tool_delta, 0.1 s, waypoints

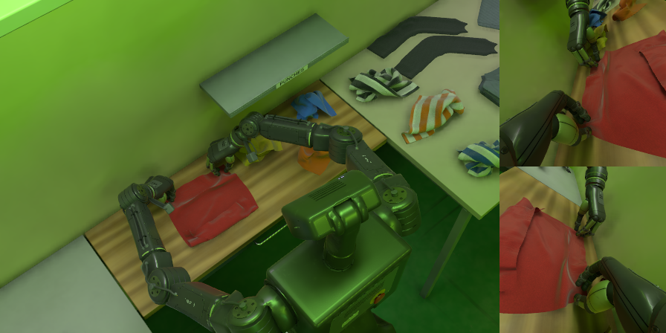R -172 1617 1059, -4 100 -2, -98 -5 -18, 11, tips 15 33 125, 24 59 126, 6 58 126, -10 41 66, -21 39 60. L -338 1617 951, 2 100 5, -41 6 -91, 9, tips 15 -33 125, 24 -56 126, 6 -59 126, -10 -40 66, -21 -39 60. Base. Camera 2433, -4 83 55, 100 5 0

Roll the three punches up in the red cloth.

R501502503500500501490t500506500i500495500m500494500r500500499l500500500 L500499502500500499492t500493499i500507499m500505500r500500500l500501500 B501500500
